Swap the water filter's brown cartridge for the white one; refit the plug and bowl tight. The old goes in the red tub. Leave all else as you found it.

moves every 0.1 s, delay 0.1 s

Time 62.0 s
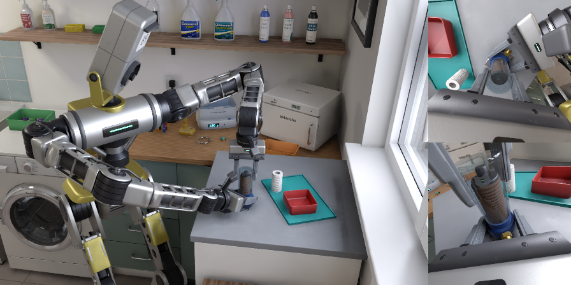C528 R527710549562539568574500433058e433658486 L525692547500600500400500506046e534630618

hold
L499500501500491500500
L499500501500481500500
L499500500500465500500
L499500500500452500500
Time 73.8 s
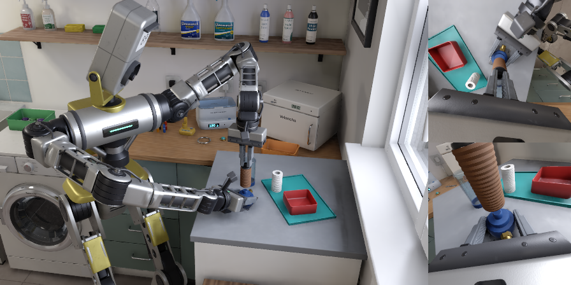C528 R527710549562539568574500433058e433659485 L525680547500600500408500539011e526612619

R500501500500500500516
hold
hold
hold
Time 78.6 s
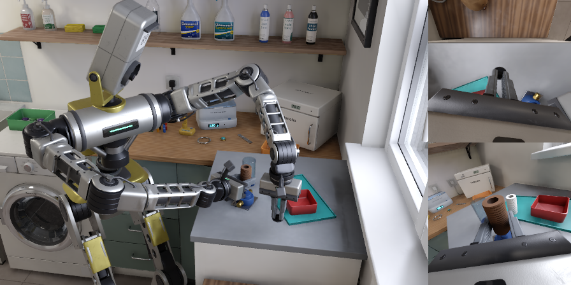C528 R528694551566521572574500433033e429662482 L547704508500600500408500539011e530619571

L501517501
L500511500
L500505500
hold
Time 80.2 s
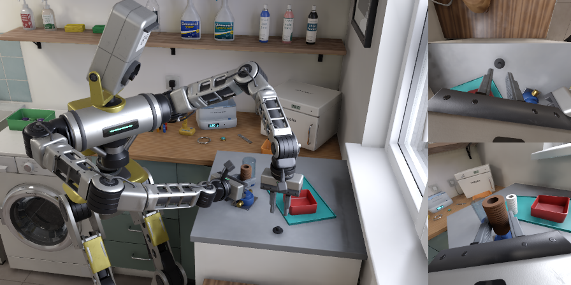C528 R528694551566520572574500433033e429662482 L547694507500600500408500539028e529616572

L499455502e500493512
L495464511500500500528
L486472525
L479481538
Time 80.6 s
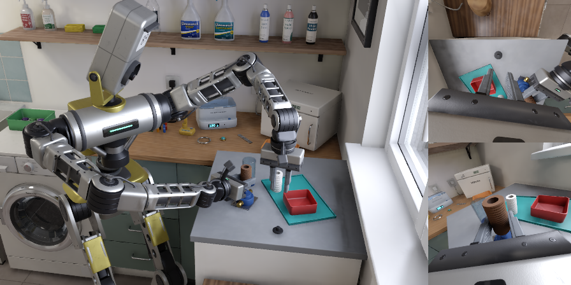C528 R528694551566520572574500433033e429662482 L546676510500600500408500539044e528610578

L476488545
L473493547
L473495548
L474496547
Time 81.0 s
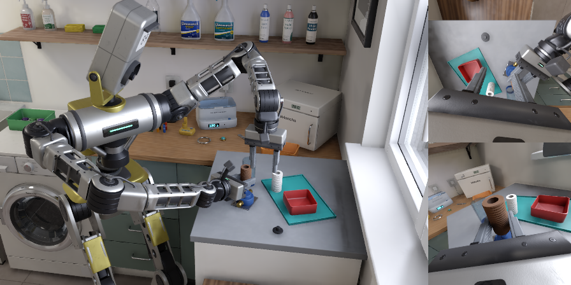C528 R528694551566520572574500433033e429662482 L534671532501600499408501539056e527607604

L475498544e499518545
L480506535
L488517522
L494527510
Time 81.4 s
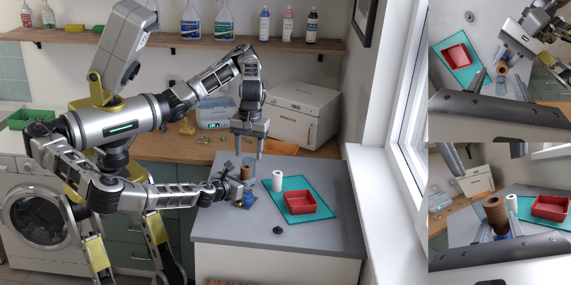C528 R528694551566521572574500433033e429662482 L526672546501600499408501539056e527613617

L498534503
L499532501
L500522500
L500511500
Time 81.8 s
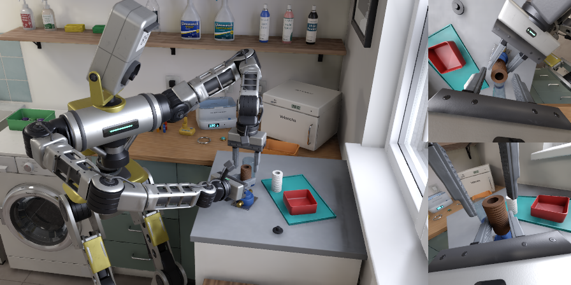C528 R528694551566521572574500433033e429662482 L525685547500600500408500539056e529618619

hold
hold
L500500500500500500466
hold
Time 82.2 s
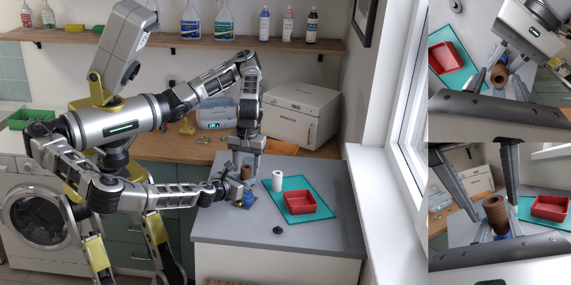C528 R528694551566521572574500433033e429662482 L525686547500600500408500539056e530619618

hold
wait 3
R500500500500500500540
R500500500500500500540
R500500500500500500540
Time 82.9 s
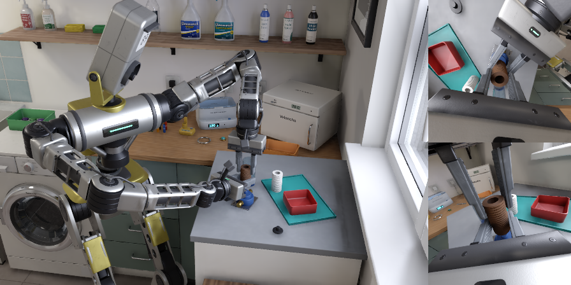C528 R528694551566521572574500433036e429662482 L525686547500600500408500539034e530619618

R500500500500500500513
hold
hold
L502496500
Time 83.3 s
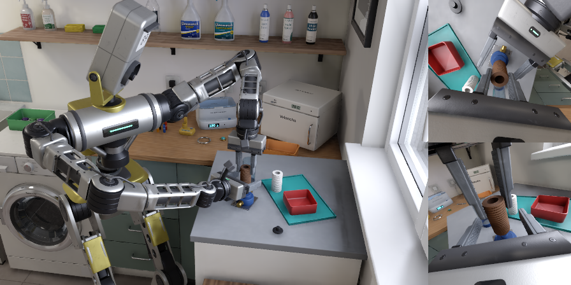C528 R528694551566520572574500433080e429662482 L525686547500600500408500539034e530619618

L506491499
L516489496
L529491493
R500504500498500502500 L541496492
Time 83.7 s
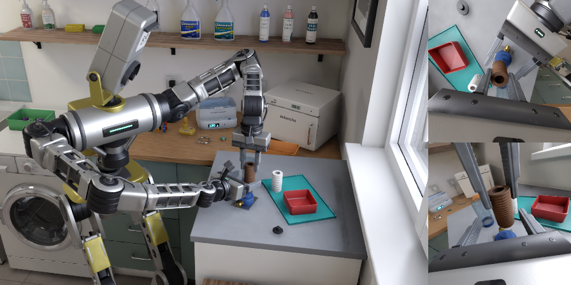C528 R528694551566520572574500433080e429662482 L530683546500600500408500539034e529618618

R499510499494500506500 L548500491
R492519501491498508500 L561502490
R485529507491496509500 L567500485
R480535512494495509500 L572500483
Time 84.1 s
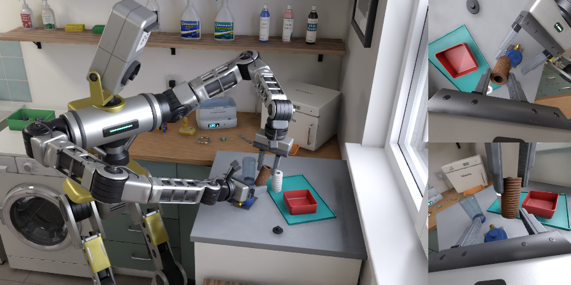C528 R532698546567532567571498430082e432656484 L545685544488599504410487542039e531617611

R487529509497497505500 L558503485
R497522497 L540509491498498491500
R499515499 L525511495
R499508499 L512509498
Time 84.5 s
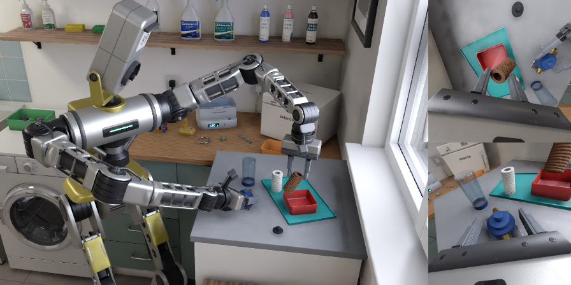C528 R527710550562539568574500433080e433658485 L567687538500600500408500539039e533617601

L504505499
hold
R500500500 L499500500500500501500
R500500500500500500465
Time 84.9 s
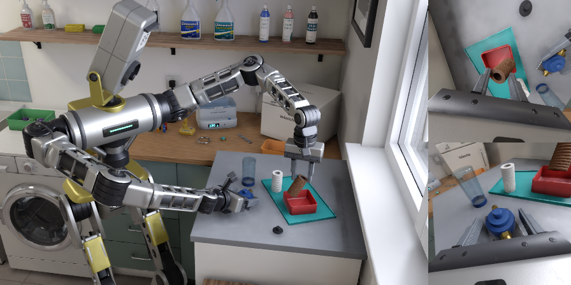C528 R527711549562539568574500433080e433659486 L569688538502600500408502539039e534618600

L500500500500501501500
hold
hold
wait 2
L502500500500500495500
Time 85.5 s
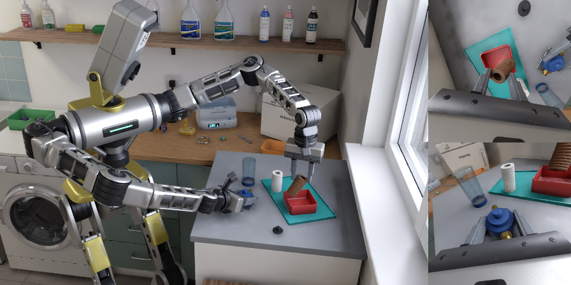C528 R527711549562539568574500433058e433659486 L569688538501600500408501540039e534618600

L504500501500500490500
L506504502500500485500e498498509
L507509502500499483500
L503516501500499482500
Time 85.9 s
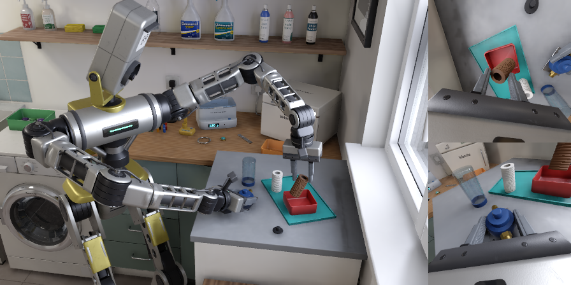C528 R527711549562539568574500433058e433659486 L571690538517599500409516539039e533617603

L498520500499500482500
L494518500499501484500
L494513501500500487500
L496508500500500493500
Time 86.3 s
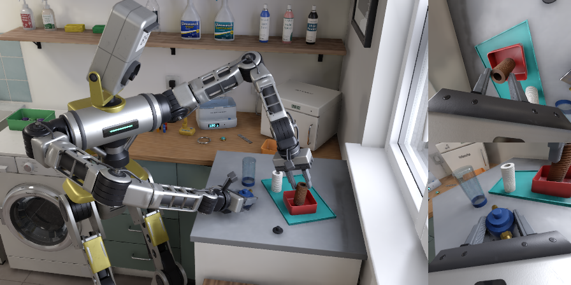C528 R527711549562539568574500433058e433659486 L570697539540591499416538539039e532616603

L498506500
L500504500500500500500
hold
L500500500
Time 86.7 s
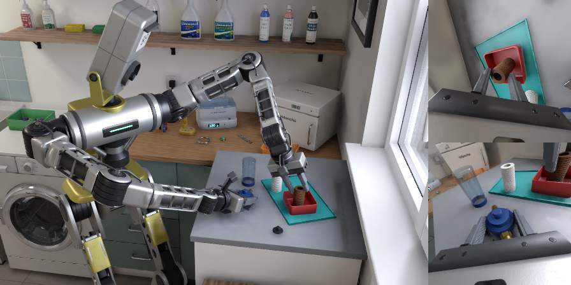C528 R527711549562539568574500433058e433659486 L569699539544590498418541539039e532616602

hold
L500500500500500500518
hold
hold
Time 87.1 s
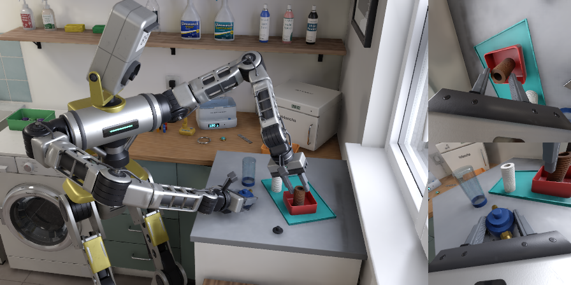C528 R527711549562539568574500433058e433659486 L569699539544590499418541539056e532616602

hold
L500499500
L499493500500500504500
L498485500500499507500
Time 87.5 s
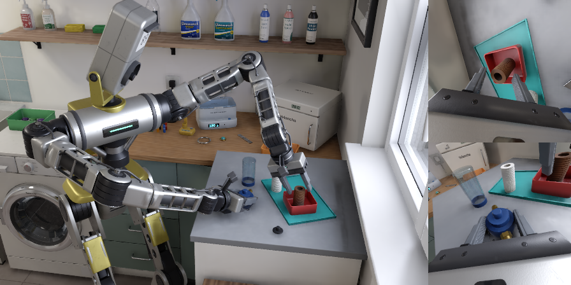C528 R527711549562539568574500433058e433659486 L569699539544590499417541539057e532616602

L498475501500499509500
L497469502500500509500
L493471511500500509500
L487478522500499509500
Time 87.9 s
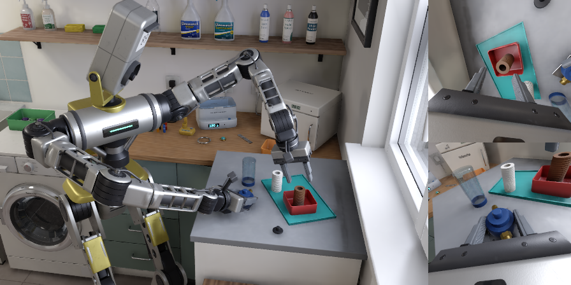C528 R527711549562539568574500433058e433659486 L568688539532595499413530539057e531614605

L482486535500499509500
L478492542500499509500
L477499543501499509500
L480505538501499509500
